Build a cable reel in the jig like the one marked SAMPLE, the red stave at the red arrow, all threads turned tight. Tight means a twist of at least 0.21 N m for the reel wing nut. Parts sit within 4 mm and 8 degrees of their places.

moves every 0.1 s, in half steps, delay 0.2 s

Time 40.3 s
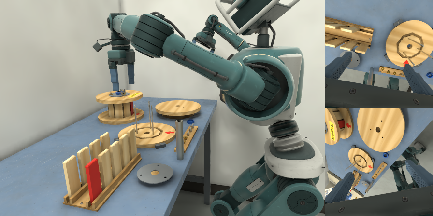C515 R549525585462586466583548530110e624528590 L464539466501600500533500594110e493496398

R434518465484514479500e424512517
R430524464489520473500e423500512 Le500498500
R431534465495524470500e431494506
R438532469500524470500e435488502
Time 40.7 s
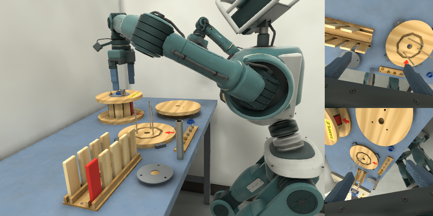C515 R534530577473588460593535514110e608531594 L464539466501600499533500594110e493495398

R445528471506522473500e438478499
R451524473509522476500e448480497
R457522476512524478500e447476495
R461520480515522481500e455472493
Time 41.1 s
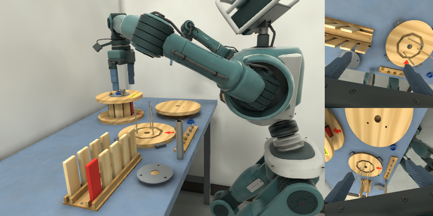C515 R523535572484593467599517500110e594527594 L464539466501600499533500594110e494496398

R467516483516522483500e462470491
R471512487517520485500e463470490
R477508489517518488500e469472490
R480506492518518490500e474474489
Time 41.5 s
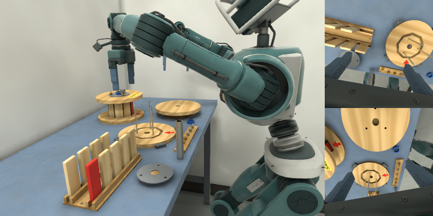C515 R515539568494598482599503483110e585521592 L464539466501600499533500594110e494496398

R483506495518516492500e477476489
R486504498514514494500e481480491
R489502498511512497500e486482492
R493502499510510498500e490484493
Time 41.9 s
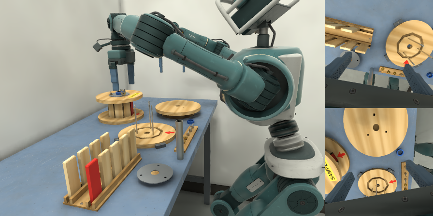C515 R512540567498600494596500473110e579515590 L464539466501600499533500594110e494496398

R494500500507508498500
R496500499504504498500
hold
hold
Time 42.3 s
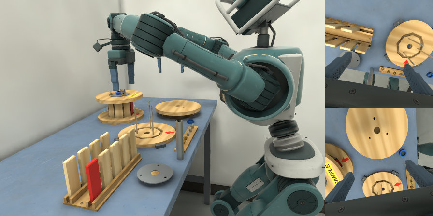C515 R510540566500600500594500467110e577513588 L464539466501600499533500594110e494496398

hold
R494504486500492500460e496490496 L503510491500484500460
R485510469500484500460e487480491 L504522481500464500460
R474514451500476500460e473484485 L506536467500442500460
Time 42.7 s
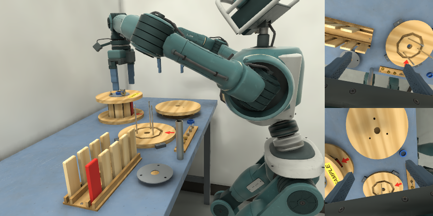C515 R509541564500600500596500471105e577512588 L465540465501600499525500597104e494496397

R468518437500468500460e457492482 L509546459500424500460
R464520430500464500460e447496478 L510550454503416500460
R462520429500464500460e448496476 L510550454503414500460
R465520429500464500460 L510552454500414500460
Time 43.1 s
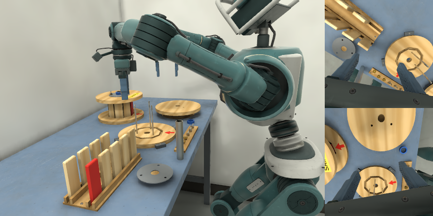C515 R503545553500600500600500491074e569510584 L466549457500600500477500597073e495497387

R465520429500464500460 L509552456500414500464
R464522430500464500460 L509550456500414500500
R464520430500464500460 L510546457500420500500e514508464
R464520430500464500462 L509536467500440500500e512506473
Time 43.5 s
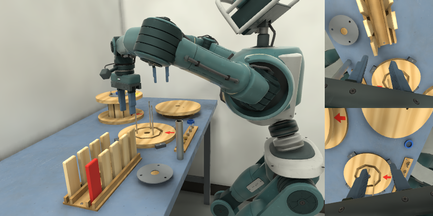C515 R495549537501600500598499519038e557510578 L469560447500600500422500563037e497500377

R464520430499464501500 L505524480500460500500e508506480
R464522430499464501500 L501512490500480500500e503504491
R464520430500464500500 L500502497500494500500e501500499
R464520430500464500500
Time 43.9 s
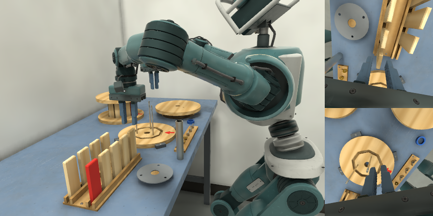C515 R488554521500600500589500545002e545511568 L470566442500600500406500534028e499501373

R467518436500466500500 L500500500
R476514450499474501500
R483510465499482501500
R491506483
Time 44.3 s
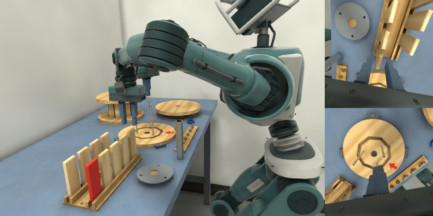C515 R481558507501600500575499566000e536513558 L470566442500600500406500533028e499501373

R497502497500498500500
hold
hold
R500500500 L497512503501500499500
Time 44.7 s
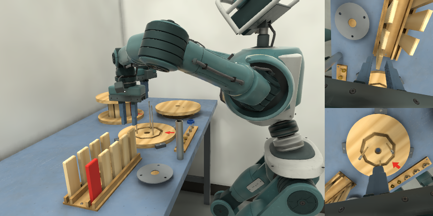C515 R480558505501600500573500569000e535513556 L470566442500600500406500533028e499501373

L495526506
L495536506501500499500
L497538506
L499534501
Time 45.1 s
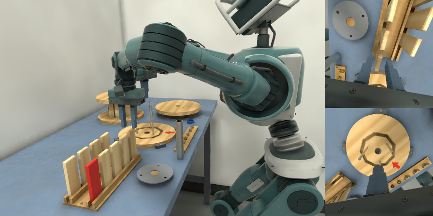C515 R479558505500600500573500569000e535513556 L469571443501600501406500533028e498503374

L499526501
L500516500
hold
hold
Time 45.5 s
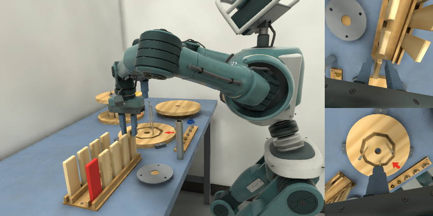C515 R479558505500600500573500569000e535513556 L469577443501600501406501533028e497506374

L500498500500500500472
hold
hold
hold
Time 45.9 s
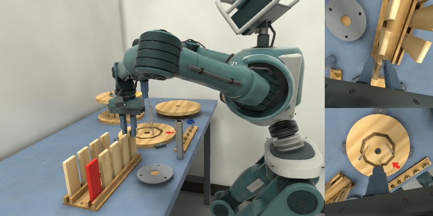C515 R480558505500600500573500569000e535513556 L469577443501600501406501533014e497506374

hold
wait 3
R510502518 L500480500
R522506540 L502456504500498500500
R535512565 L506434520500490500500e509466514
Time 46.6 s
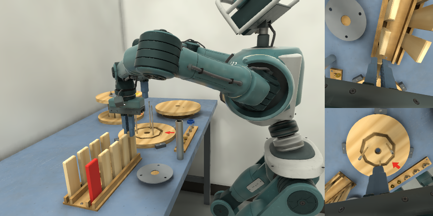C515 R480559507500600500573500569000e536513557 L469575443501600501406501533009e497505374

R545516583e555506570 L510426536500480500500e507456531
R548522592e566508573 L515432558500466500500
R548526592 L519444573500458500500
R550532590 L521452580500454500500
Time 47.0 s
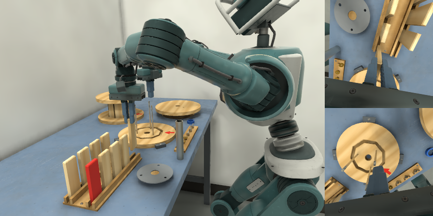C515 R488561521500600500573500568000e547515572 L470562449501600501403500523009e498497380

R548536589 L520452581500454500500
R548536589 L521452580500454500500
R548536589 L521452580501454499500e512462575
R548536589 L522452581503454500500
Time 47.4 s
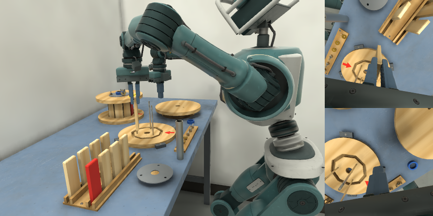C515 R498569541500600500573500568000e563521584 L475551466500600500401500488009e498489396

R547536588 L521452580501454501500
R547538588 L521454577500454500500
R547536588 L518456574500456500500
R548536586 L518468566500462500500
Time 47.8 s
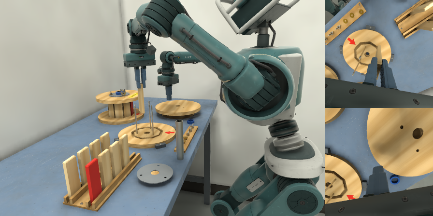C515 R509577561500600500573500568000e580526592 L479540484500600501411500454009e502482414

R545534583 L516484559500466500500
R535526565 L516494565500462500500
R523516543 L518500574500456500500
R511508521 L519502579501456499500e531510581
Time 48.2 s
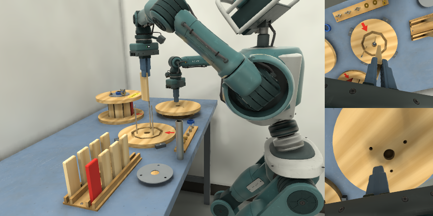C515 R519584580500600500573500568000e594530594 L483534499500600500429500430009e507481429

Re501492499 L519500576503458500500
L516500559501466501500
L510510539500476500500
L504536523500486500500
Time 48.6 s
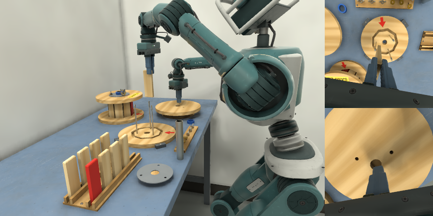C515 R521586584500600500573500568000e595530594 L488535515500600500455500411009e513484445

L502562513500494500500
R500500500 L500584508500496500500
L500598508500496500500
L502602507500496500500e469538501
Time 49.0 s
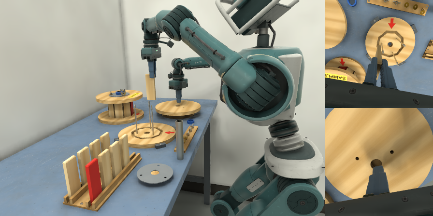C515 R521586583500600500573500568000e595529594 L489544520500600500464500407009e511489448

L500596506
L500574503503498500500
L500550500
L500524500e490516499
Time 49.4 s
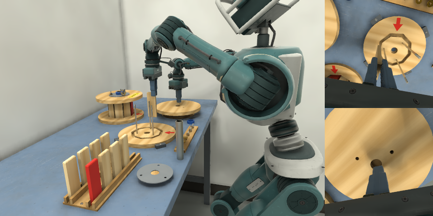C515 R521586584500600500573500568000e595529594 L489566521500600500466500406009e506496449

hold
hold
hold
hold
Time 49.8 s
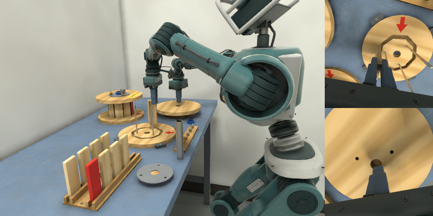C515 R521586584500600500573500568000e595530594 L489571521500600501466501406009e505498449

hold
L496510493499500501500
L493518490
L494522492
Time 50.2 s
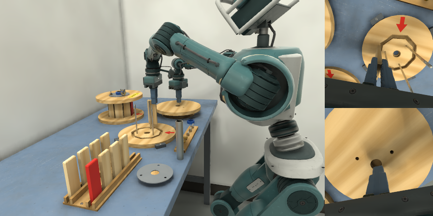C515 R521586584500600500573500568000e595529594 L489571521500600500466500406009e504498449

L496522496
L499520499
L500518500
hold
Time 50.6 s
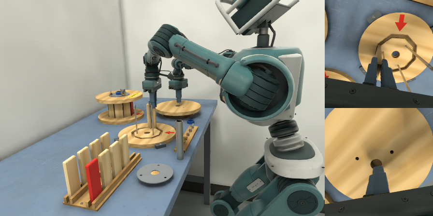C515 R521586584500600500573500568000e595529594 L488576520500600500467500406009e503500449

L500504500
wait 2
L500504500500500500510
L500504500500500500509
hold
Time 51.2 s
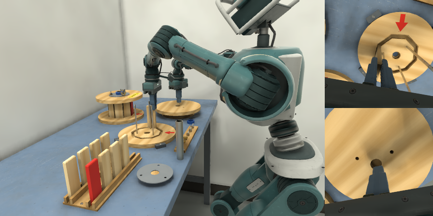C515 R521586584500600500573500568000e595529594 L488577520499600500467500406009e503501449

hold
L500488500
L500468500
L500444500500500500510
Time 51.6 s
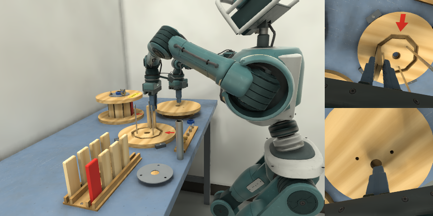C515 R521586584500600500573500568000e595530594 L488577520499600500466500406018e503500449

L501426499
L497432492500494500500
L489460479500486500500
L480484460499476499500
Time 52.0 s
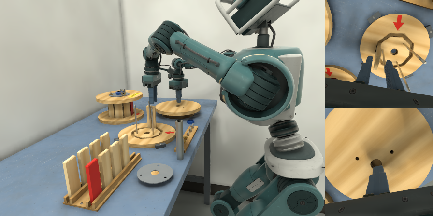C515 R521586584500600500573500568000e595529594 L488564519499600500467500406028e505495447

L470496436499464499500
L464502422500456500500
L462506421500454500500
L462506421500454500500e494476439
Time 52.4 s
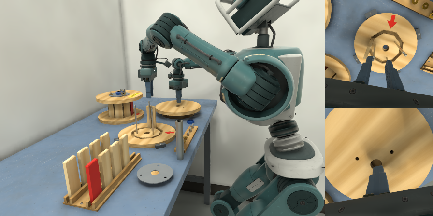C515 R521586584500600500573500568000e595529594 L481561506499600500493500400028e502490436

L461506419500454500500e488486434
L462506418501454499500e481500427
L462508418501454499500e478512424
L461506419500454500500e482512428
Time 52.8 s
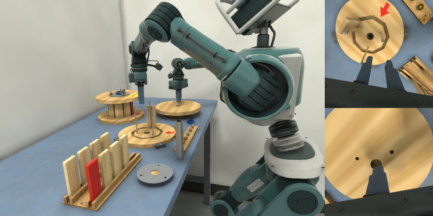C515 R521586584500600500573500568000e596529594 L474562491500600500524500403028e499487421

L461506419499454499500e484516430
L461506419499454499500e485524428
L461508419500454500500e488528428
L461506419500454500500e492530430
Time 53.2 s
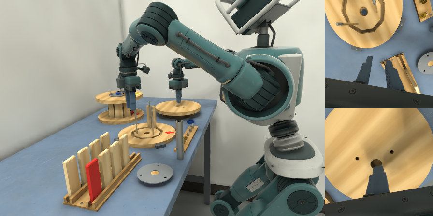C515 R521586584500600500573500568000e596529594 L464564471500600500560500420028e495491404

L462506418500454500500e498524435
L461506419500454500500e499528436
L464506422500454500500e503524445
L467506433500460500500
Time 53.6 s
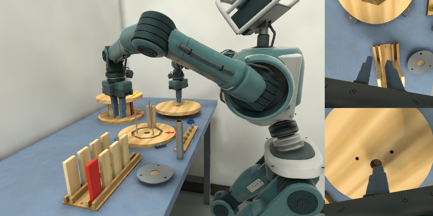C515 R521586584500600500573500568000e596529594 L456565453500600500584500446028e495497389

L477504451499472501500
L488502472499484501500e501512482
L494502489
hold
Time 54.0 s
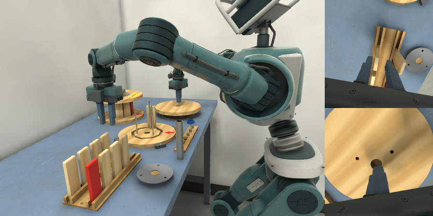C515 R521586584500600500573500568000e596529594 L451566442500600500594500466028e496500382

hold
L501498501
hold
hold
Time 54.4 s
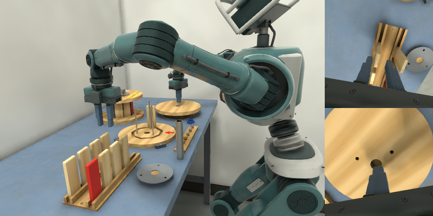C515 R521586584500600500573500568000e595529594 L450566441500600500594500467028e495501382

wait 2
L499512501500500497497
L500526503500500497497
L500538503
L499540501
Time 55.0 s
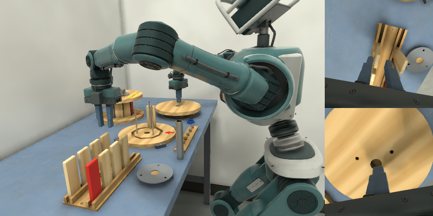C515 R521586584500600500573500568000e595529594 L450569442501600500594499467025e495502382

L499536501
L500528500
L500516500
hold
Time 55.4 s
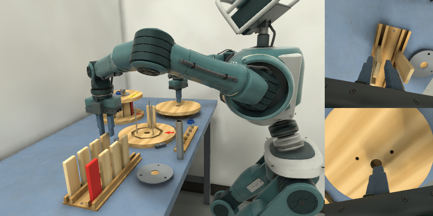C515 R521586584500600500573500568000e595529594 L450577442501600500594499467025e493505383

hold
L500498500499500499475
hold
L500500500
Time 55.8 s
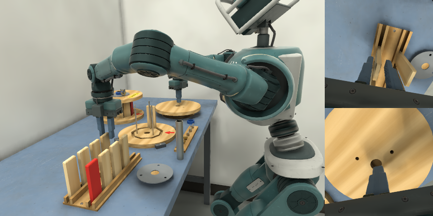C515 R521586584500600500573500568000e595529594 L450577442501600499594499467020e493505383

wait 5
L499502499
hold
L500504500
hold
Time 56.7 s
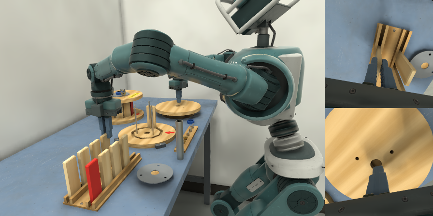C515 R521586584500600500573500568000e595529594 L450577442501600499594498467009e493505383

hold
L500480500
L500458500
L500444500
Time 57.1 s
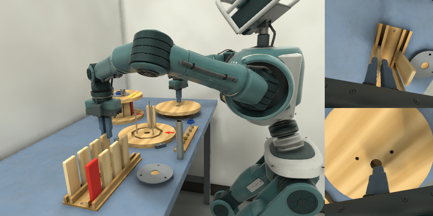C515 R521586584500600500573500568000e595529594 L450576442501600499594498467009e493505383

L502446504501506501500
L503466517500524500500
L507490534500544500500
L510502553500568500500
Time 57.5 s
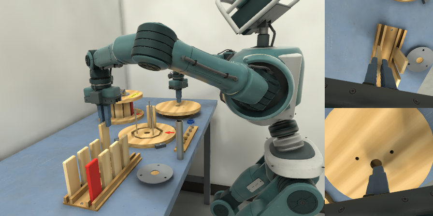C515 R521586583500600500573500568000e595529594 L450565443501600500591499459009e494501383

L513500565500586500500e486500547
L515500572499592501500
L515500575500594503500
L515502572501594501500
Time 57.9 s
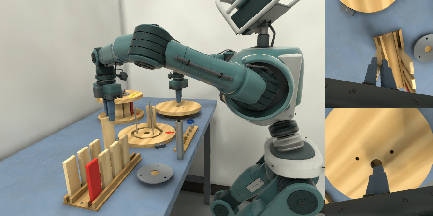C515 R521586584500600500573500568000e595529594 L453565457501600499552499415009e491502393

L514502570500596500500
L515504572500596500500
L516506573500594500500
L515506572500594500500
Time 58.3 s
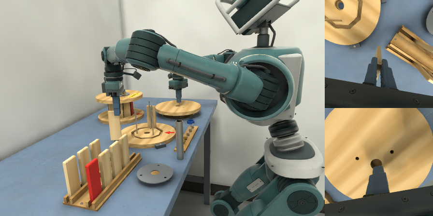C515 R521586584500600500573500568000e595529594 L456566473500600499482499402009e488505405

L512506572500596500500
L514506573500596500500e502514565
L514506570500592500500e506512566
L512506560500580500500
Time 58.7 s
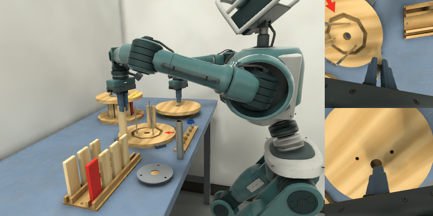C515 R521586584500600500573500568000e595529594 L460568491501600499416500445009e488509419

L511510546500564500500
L506522525501536501500
L500530508503512500500
L500522500501502499500
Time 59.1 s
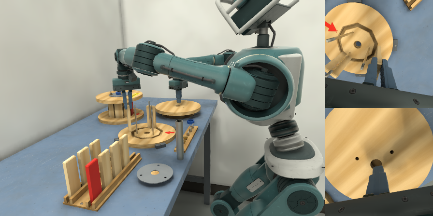C515 R521586584500600500573500568000e595529594 L462570499500600499402500480009e489512429

L499506499
hold
hold
L510502501
L519504504499502501500
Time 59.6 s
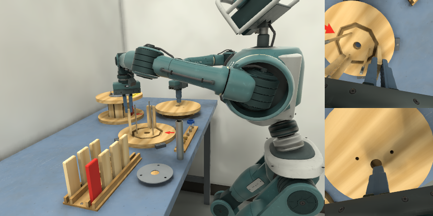C515 R521586584500600500573500568000e595529594 L462573499501600500402501481009e488514429

L513510504
L506516503
L501520501
L500518500
